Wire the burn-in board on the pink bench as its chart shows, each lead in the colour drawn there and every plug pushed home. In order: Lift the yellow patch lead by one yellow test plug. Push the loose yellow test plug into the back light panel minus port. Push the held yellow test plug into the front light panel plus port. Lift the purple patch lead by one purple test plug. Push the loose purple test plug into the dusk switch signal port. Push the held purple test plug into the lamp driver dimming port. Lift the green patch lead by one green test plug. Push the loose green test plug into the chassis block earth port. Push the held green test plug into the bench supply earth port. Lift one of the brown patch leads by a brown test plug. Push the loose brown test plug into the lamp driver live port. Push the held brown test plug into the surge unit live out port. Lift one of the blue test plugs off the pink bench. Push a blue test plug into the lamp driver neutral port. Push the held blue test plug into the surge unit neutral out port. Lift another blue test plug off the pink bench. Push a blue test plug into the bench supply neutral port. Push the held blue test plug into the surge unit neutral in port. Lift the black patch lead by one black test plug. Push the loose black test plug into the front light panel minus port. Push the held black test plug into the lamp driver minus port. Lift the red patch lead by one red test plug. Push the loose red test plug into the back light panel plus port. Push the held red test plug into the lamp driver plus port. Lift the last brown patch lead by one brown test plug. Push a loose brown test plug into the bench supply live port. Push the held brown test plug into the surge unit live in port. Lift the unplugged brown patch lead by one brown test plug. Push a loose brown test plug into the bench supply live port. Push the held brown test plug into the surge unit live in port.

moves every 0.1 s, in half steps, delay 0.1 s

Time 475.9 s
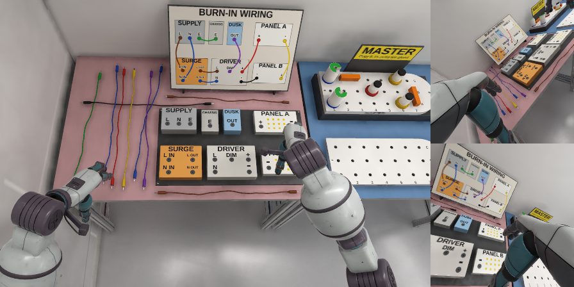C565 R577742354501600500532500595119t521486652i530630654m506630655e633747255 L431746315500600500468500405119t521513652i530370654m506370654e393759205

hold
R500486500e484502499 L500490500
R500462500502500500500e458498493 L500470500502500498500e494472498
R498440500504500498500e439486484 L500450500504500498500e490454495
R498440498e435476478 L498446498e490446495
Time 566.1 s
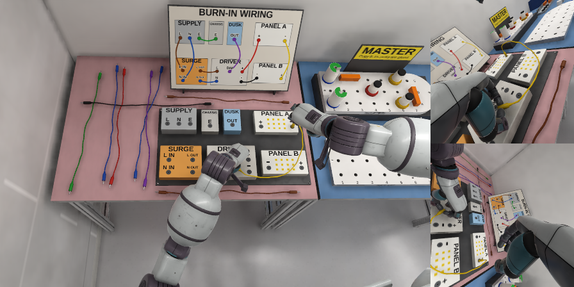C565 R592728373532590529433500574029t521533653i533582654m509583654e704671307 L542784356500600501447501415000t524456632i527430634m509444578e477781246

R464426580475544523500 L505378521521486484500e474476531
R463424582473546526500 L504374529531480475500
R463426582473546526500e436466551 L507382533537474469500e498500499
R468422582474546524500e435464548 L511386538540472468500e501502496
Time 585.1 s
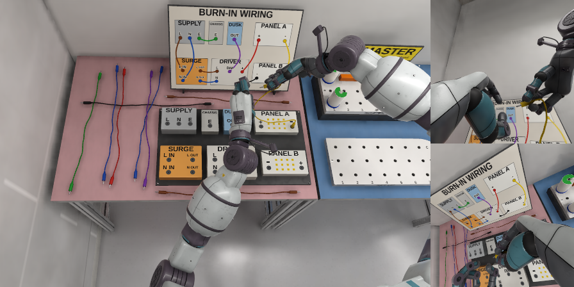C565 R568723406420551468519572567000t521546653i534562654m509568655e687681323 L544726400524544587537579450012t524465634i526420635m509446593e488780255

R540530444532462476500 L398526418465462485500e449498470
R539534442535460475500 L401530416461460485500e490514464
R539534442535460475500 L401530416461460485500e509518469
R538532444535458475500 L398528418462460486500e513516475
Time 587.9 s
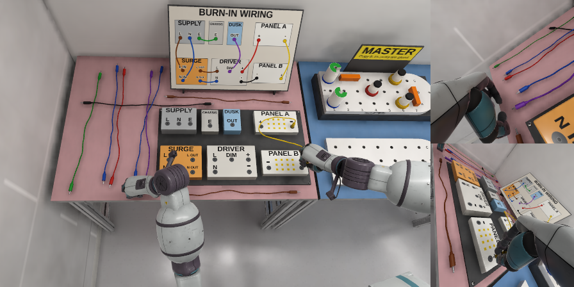C565 R610778358511598518434493575000t521546653i534561654m509568655e719686284 L458793332500600500600500501010t524464634i526420635m509446593e506792231

R495520490515500495500 L499532502500512500500
R495524492515500495500 L498542506500516500500
R494516500510500497500 L498534516500514500500
R498512506505500498500 L500524523500508500500
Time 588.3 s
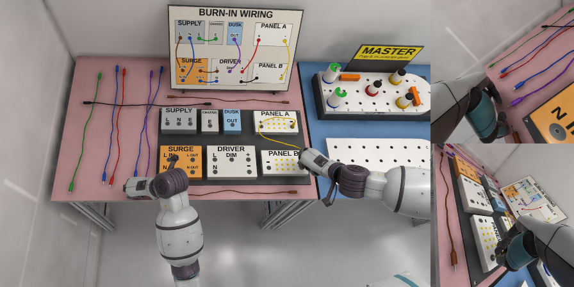C565 R609782357513596526434489574000t521546653i534561654m509568655e719688285 L457799333500600500600500493010t524464634i526420635m509446593e506792228

R501510509 L503512531
R502510505 L503502533
R500512500 L504500529t500500499
L502500518
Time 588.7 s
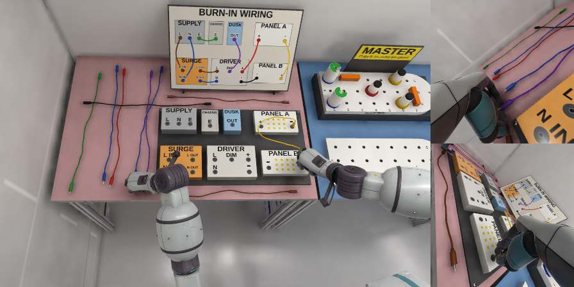C565 R609784358514595527434489574000t521546653i534561654m509568655e718689286 L458801339500600499600500490010t524464634i526420635m509446593e506792231

hold
hold
hold
hold
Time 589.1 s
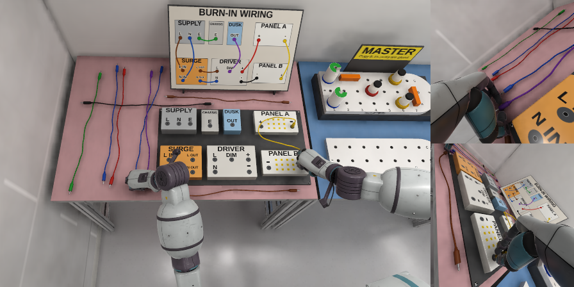C565 R609784358514595527434489574000t521546653i534561654m509568655e718689286 L458801340500600500600500490010t524463633i526420635m509446593e506791233

L500500500
Lt500500501
R500508500t501513496i498494498m499493497 L500502500
R500518500t501514496 L500504500
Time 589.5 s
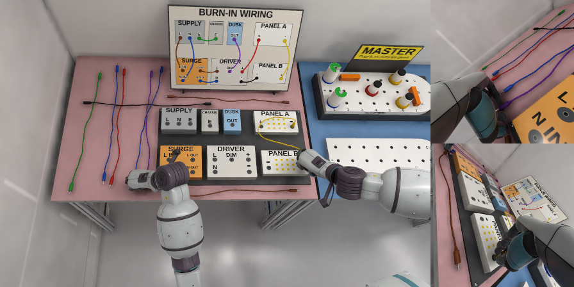C565 R609784358514595527434489574000t521546653i534561654m509568655e718689286 L458801340500600500600500490010t524463633i526420635m509446593e506791233

R502526501 L500506500t500497500i501504500
R501526503i498495498m499493496 L500504500500502500500t500495499i501505500
R499524502 Le493502495
L501504503t500497500i500504501
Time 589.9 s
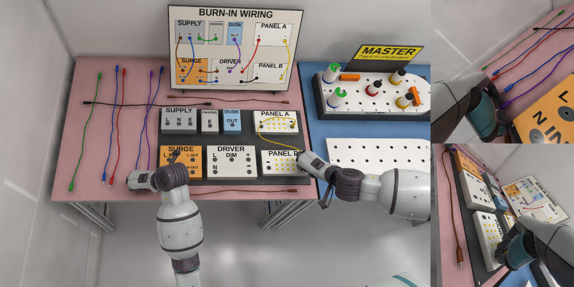C565 R609787357514595528434488574000t520549653i533557653m508567654e717690287 L458801340500600500599500490005t524460633i527424635m509446593e506791232

R500514504 Li500504500
R498508506 Lt500498500i500504500
R498506506t503509497i500501501m500496499 Lt500497500i500504501
R498504506t503500499i501509502m501503500 Lt500496500i500499501
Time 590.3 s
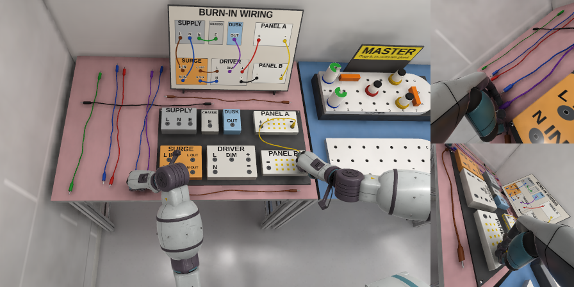C565 R609788357514595527434489574000t519549653i532556652m508566654e717691287 L458801340500600500599500490000t524458633i527428635m509446593e505791232

R498500506t503490500i502518502m501510500 Lt500499499i500501500m500500499
R498498506t503487501i503523503m501514501 Lt501496497i501504497m500500496
R495492507i501523503m501513501 Lt501494497i501507497
R495490509t501492501i500520502m501508500 Lm500500496
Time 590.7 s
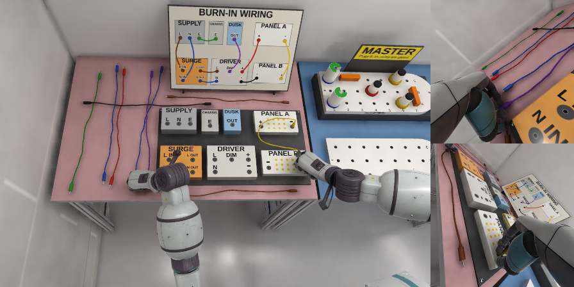C565 R609788357514595527434489574015t521540653i534571654m509578654e717691287 L458801340500600500599500490000t524456632i527429634m509446590e505792232

R499492504i499506500m501505500 Lt501494498i501506498m500500496
R500494500t500499500i500501500 Lm500500496
R501496498i500498500m500501500 Lm500500496
Ri500498500m500499500 Lt501493497i501507497m500500496
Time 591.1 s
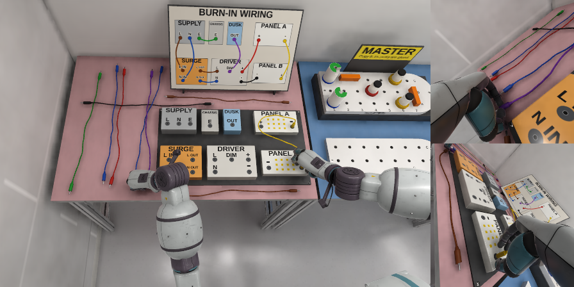C565 R609786358514595527434489574028t521535653i534582654m510584654e717690287 L458801340500600500599500490000t524456633i527430635m509445585e505791232

Rm499497500
Rm499497500 Lm500500496
hold
Rm500499500
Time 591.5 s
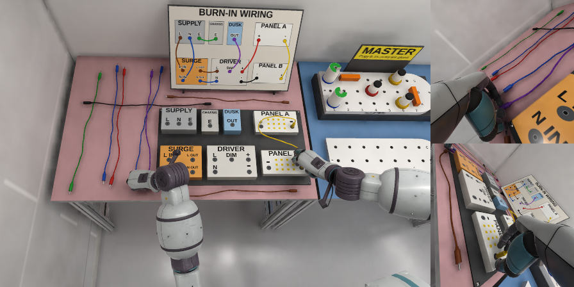C565 R609786358514595527434489574025t521535653i533580654m509581654e717690287 L458801340500600500599500490000t524455633i527430635m509445581e505791232

Lm500499499
hold
Rt500501500
R501498503495500502500t500503500i500497500m500497500
R505492504488498508500t500502500i500499500m500499500
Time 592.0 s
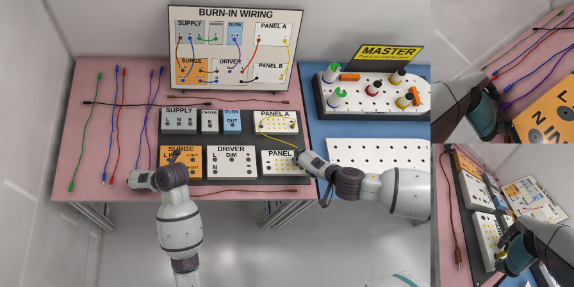C565 R609786358514595527434489574025t521535653i533580654m509581654e717690287 L458801340500600500599500490000t524455633i527430635m509444579e505791232

R508486507481498516500t501507498i500497499m500496499
R509480510475498523500t500502500i500498500m500498500
R509480510473498522500t500504499i500498500m500498499
R505484510478496520500t500508498i499496499m500496498
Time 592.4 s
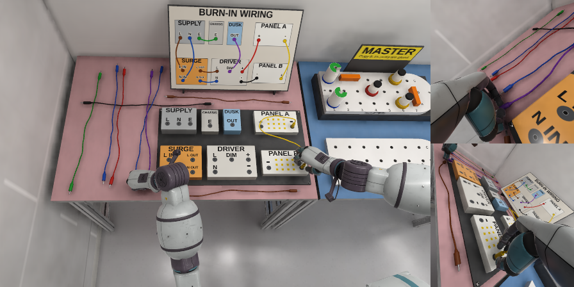C565 R610784358505599516434491575016t522540652i533577654m509577654e719687284 L458801340500600500599500490000t524455633i527430635m509444579e505791232

R504490508487498512500t500498500i500501500m500501500
R503496503493500506500t500501500i500499500m500499500
Rt500495502i501502501m500502502
R500500500t500501500i501500500m500500501
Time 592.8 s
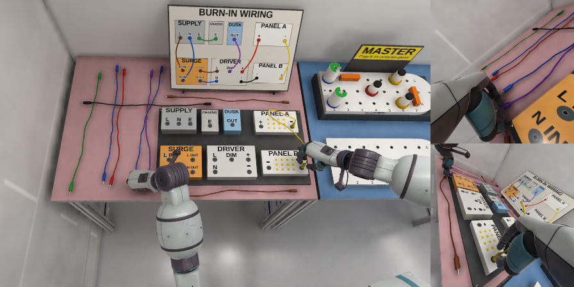C565 R610782359495600505434493574014t522542652i533576654m509576653e721685282 L458801340500600500599500490000t524455633i527430635m509444579e505791232

Rt500498501
Rt500502500i500496500m500496500
Rt500503501m500495500
Ri500496500m500495500
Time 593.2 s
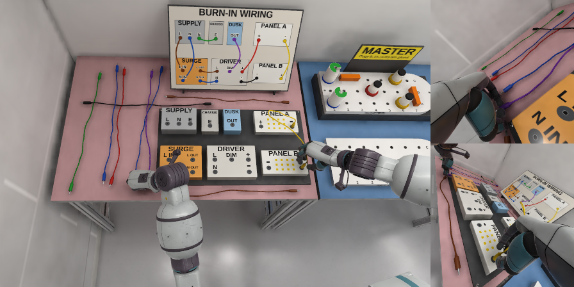C565 R610782359495600505434493575014t522541653i534575654m509575654e721685282 L458801340500600500599500490000t524455633i527430635m509444579e505791232

Rt500504500i500496500m500495500
Rt500505500i500496500m500495500
Rt500505500i500496500m500495500
Rt499500500i500495500m500495500
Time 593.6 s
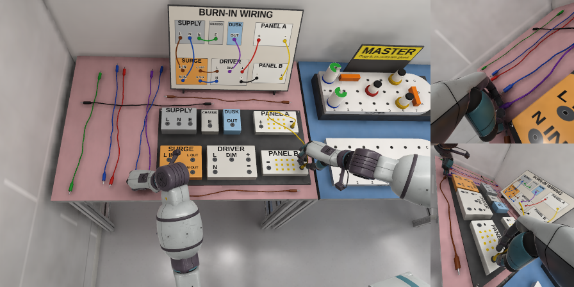C565 R610782359495600505434493575003t522546653i534570654m509569655e721685282 L458801340500600500599500490000t524455633i527430635m509444579e505791232

Ri500496500m500495500
Ri499495500m500494500
Rt500499500i499495500
Rt500504499i499499499m500499499
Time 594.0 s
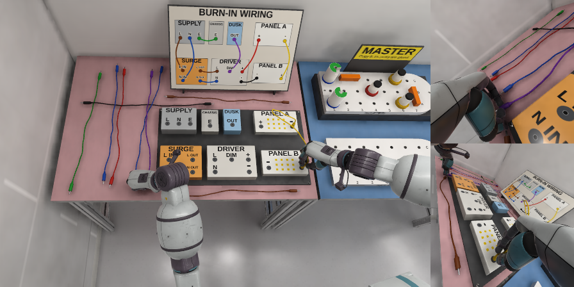C565 R610782359495600505434493575000t521546654i534565655m509563655e721685282 L458801340500600500599500490000t524455633i527430635m509444579e505791232

Rt501509498i499497498m499497498
Rt501511497i499496498m499496498 Lt502494498
hold
hold
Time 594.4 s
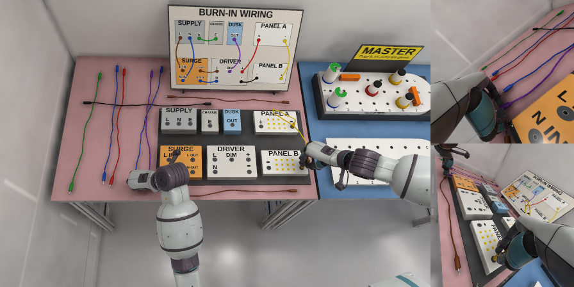C565 R610782359495600505434493575000t521548653i534564655m509561654e721685282 L458801340500600500599500490000t524456633i527430635m509444579e505791232

hold
R499502502
R499504502
R500506500
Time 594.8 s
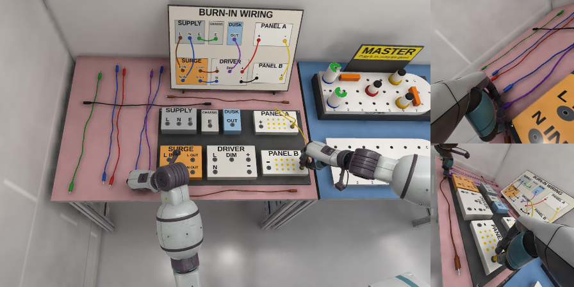C565 R610782359495600505434493575000t521548653i534563655m509560654e721685282 L458801340500600500599500490000t524456633i527430635m509444579e505791232

R500510500t501510497
R502514501t502511496i499495498m500496497
R502518501t502509498i499496499m500497498
R502522501t501505499i499498499m500498499
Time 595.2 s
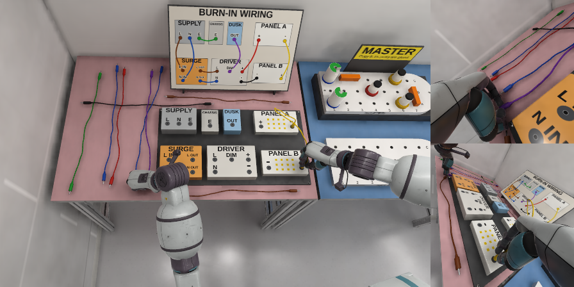C565 R610782359495600505434493575000t521549653i534563654m509560654e720685282 L458801340500600500599500490000t524456633i527430635m509444579e505791232

R501524503
R501526503
R503524503
R503526503
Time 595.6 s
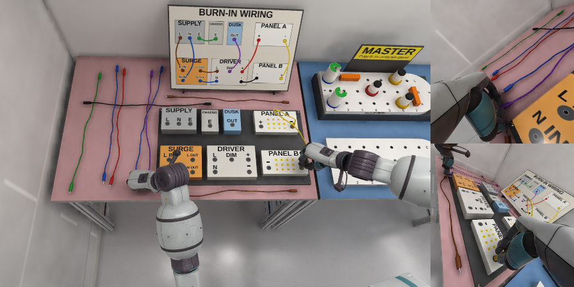C565 R610784359495600505434493574000t520549653i533563654m509559654e720686283 L458801340500600500599500490000t524456633i527430635m509444579e505791232

hold
hold
R502522505t502501499i500502500m500505500
R502520505t502493500i500509501m500509500
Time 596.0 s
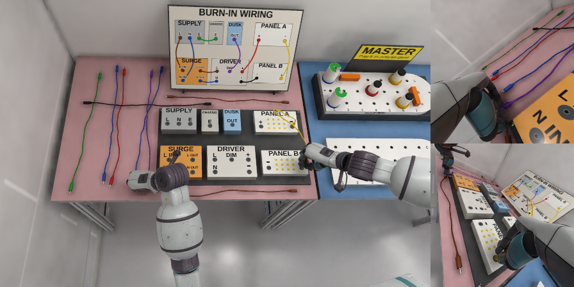C565 R610784358495600506434492574000t520549653i533563654m509559653e720686283 L458801340500600500599500490000t524456633i527430635m509444579e505791232

R502516505t502487501i500510500m501515502
R502510505t501488501i501514501m500514502
R500498504i500512500m500516502
R500492500503500499500t500497500i500507500m500510501
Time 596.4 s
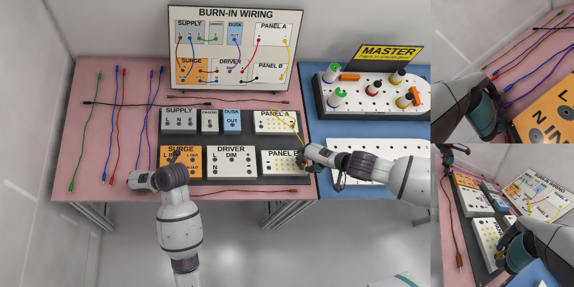C565 R610786359495600505434493574015t521538653i534574654m509572654e720687283 L458801340500600500599500490000t524456633i527430634m509444579e505792232

R499494497508500495500i500502500
R498496495513502488500m500503500
R497498497516502485500m500501500e495500509
R497498497518502485500t500501500m500499500
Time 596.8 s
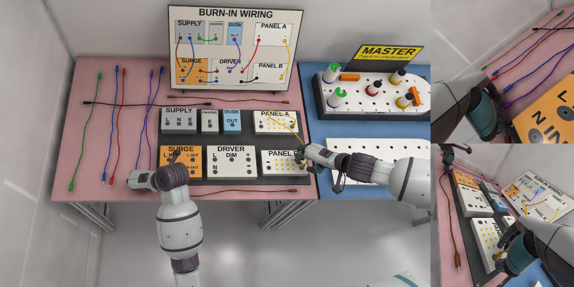C565 R610785359499599510434492574026t521535653i534581655m509582655e720687283 L458801340500600500599500490000t524456633i527430635m509444579e505791232

R496498499512502490500m500498500
R499502497m500498500
hold
hold
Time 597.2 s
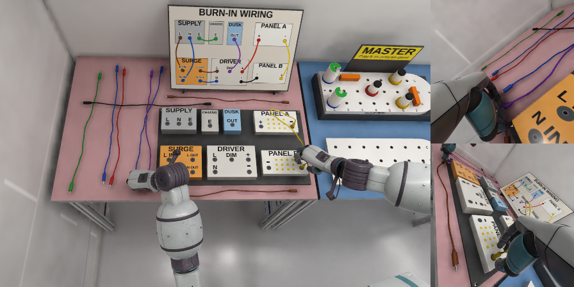C565 R610784359507598518434490575025t522536653i534581655m509581655e719687284 L458801340500600500599500490000t524456633i527430635m509444579e505791232

hold
hold
R492482493 L500484500t502490496i502510494
R484460492 L500460500t502489496i502511494
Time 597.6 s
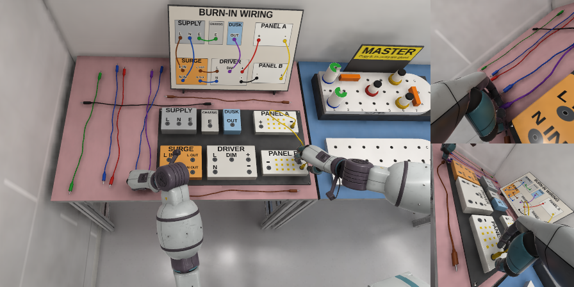C565 R610784359507598518434491575024t522536653i534581655m509581655e719687284 L458801340500600500599500490000t524456633i527430635m509444579e505791232

R471432504503498499500 L494424504504502501500t502488495
R457416523504498495500 L485404507508508503500e472490530
R436408536503498492500 L464392517514520503500i502512493e451490522
R415412541503498491500 L442394523519528505500e436490512
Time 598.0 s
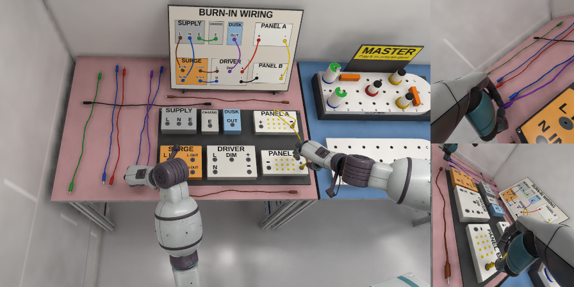C565 R605772360507598520433490574024t522536653i534580655m509581655e718685286 L457788341499600503599502487000t524455633i527430635m509444579e503790236

R388432527503498491500e429502606 L427394531526534505500
R370460505503498491500e409508618 L422398531530538507500
R362478492505498491500e391516622 L421398530530538507500
R362482487505498491500e378516617 L419394530531538507500
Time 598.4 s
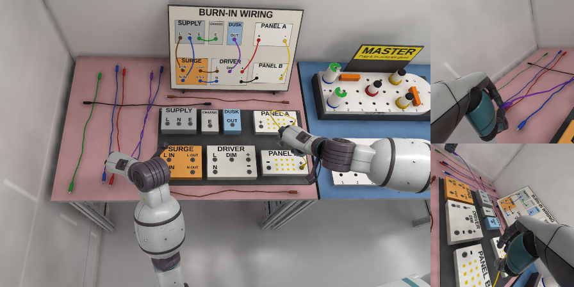C565 R584758366513597522432492573024t521536653i534580655m509581655e705686306 L444766347497598519594509466000t524455633i527430635m509444579e489787239

R360486487505498491500e369516611 L420398532531538507500
R359484488505498491500e359512604 L418396531533538508500
R360486487505498491500e353510593 L418398531532538505500
R358486486505498491500e347506580 L418398532532538505500
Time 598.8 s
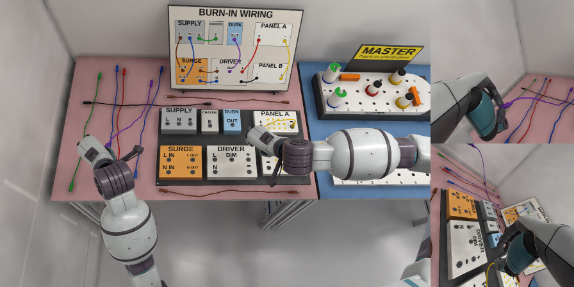C565 R556754364518595526431494572024t521536653i534580655m509581655e679689328 L428745354499592539581524446000t524455633i527430635m509444579e473782240

R358486486505498491500e343502568 L418396531534538506500
R359488488505498491500e341500556 L418398531534538506500
R362498487505496491500e342504546 L422406531532536505500
R360502491505496493500e343504533 L428408533530534507500
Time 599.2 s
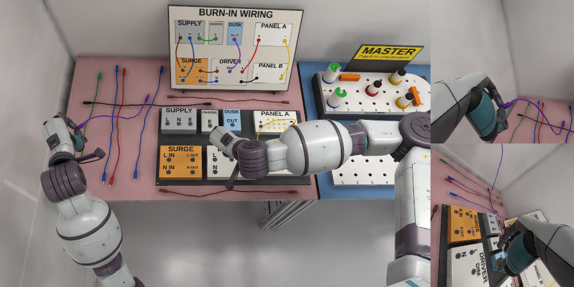C565 R528751361524593529429496571024t521536653i534580655m509581655e647689343 L413723362507583556563540433000t524455633i527430635m509444579e456773241

R360510493505498493500e343506521 L439414533528532506500
R361516495507498494500t500498500i500501500m500501500e345508509 L447418534526530505500e453450529
R363528496507496494500t500495500i500504500m500504500e349514498 L462428535523526502500
R367534498507496494500e356518487 L477436538520524503500
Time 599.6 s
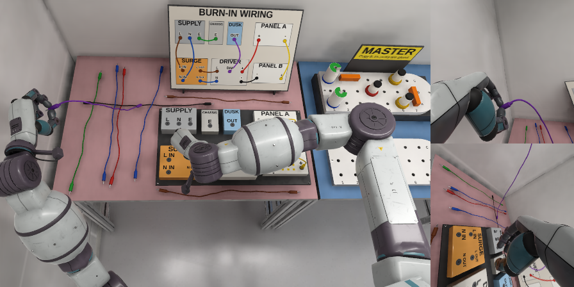C565 R499753360529590532428498570025t521536653i534581655m509581655e615690348 L400705369517573567545554429000t524455633i527430635m509444579e442763246

R377534499505498493500e368518481 L500450540515520501500
R392532498504498495500e387516477 L521468542510516502500
R422526499503498497500e420514481 L537484537506512500500
R448514502504498500500e450508486 L545488534504510500500
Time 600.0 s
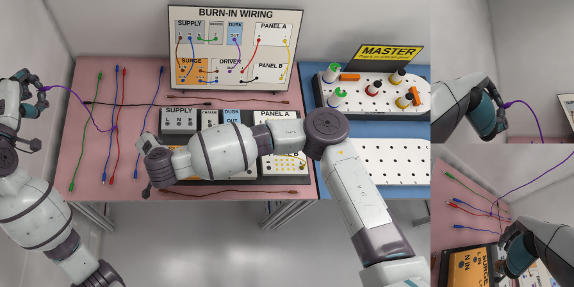C565 R474759360534588534428501569033t521531653i534584655m509585655e587693344 L400694377526566570533562429000t524455633i527430635m509444579e439755253

R478506502 L546492530503508499500
L546496530500506500500
R502502501 L546496530500506500500
L545494529500506500500
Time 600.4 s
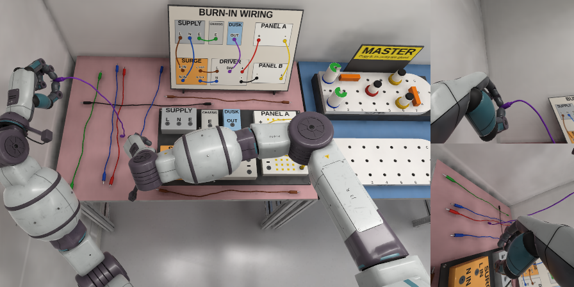C565 R467761360534587536427500569033t521531653i534584655m509585655e580695342 L409693383530565569529563428000t524455633i527430635m509444579e441754258

L543496529501508498500
L543496529501508498500
L540496525500506500500
L533496521500504500500
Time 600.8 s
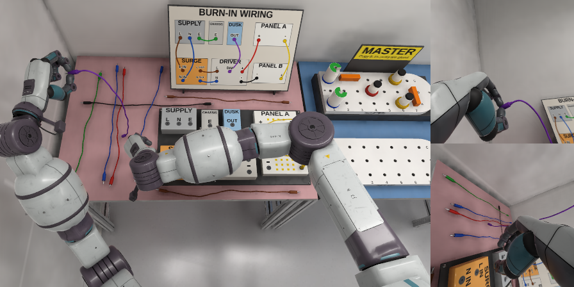C565 R467761360534587536427500568033t521531653i534584655m509585655e580695343 L418691389534565568526563427000t524455633i527430635m509444579e444753262

L519496511
hold
hold
hold
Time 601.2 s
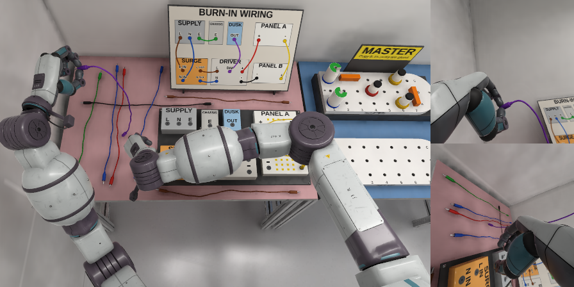C565 R467761360534587536427500568033t521531653i534584655m509585655e580695343 L423691392535565567524563426000t524455633i527430635m509444579e445753264

hold
hold
hold
Lt502490496
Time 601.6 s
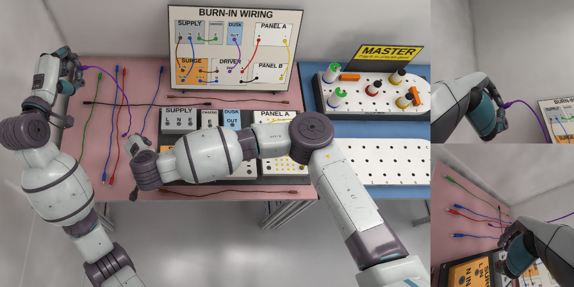C565 R467761360534587536427500568033t521531653i534584655m509585655e580695343 L422691392535565567524563426000t524455633i527430635m509444579e445753264

hold
hold
hold
hold
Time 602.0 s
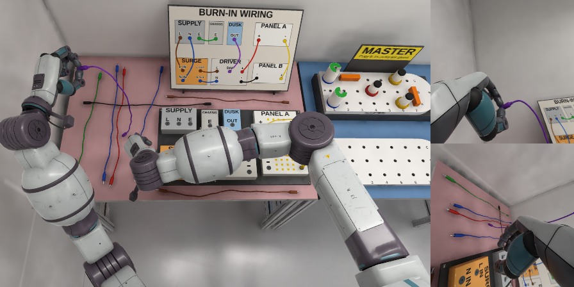C565 R467761360534587536427500568033t521531653i534584655m509585655e580695343 L422691392535565567524563426000t524455633i527430635m509444579e445753264

hold
hold
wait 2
R482508502502500507500
R460516504503500514500
